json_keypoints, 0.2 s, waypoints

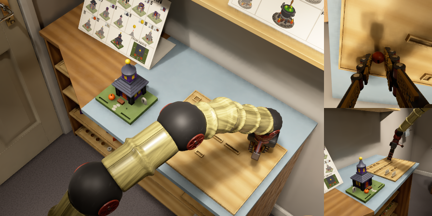R 669 -446 34, 30 -3 -96, 9 100 0, 26. Base. Camera -185 -347 1305, 58 18 -80, 29 -96 0
{"arm": {"points": [633.8, -442.7, 149.0, 667.1, -468.6, 34.4, 671.3, -423.0, 34.4]}, "base": [0.0, 0.0, 0.000]}

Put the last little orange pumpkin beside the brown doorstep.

{"arm": {"points": [634.2, -437.1, 159.8, 668.2, -461.8, 45.4, 672.1, -419.8, 45.3]}, "base": [0.1, -0.1, 0.000]}
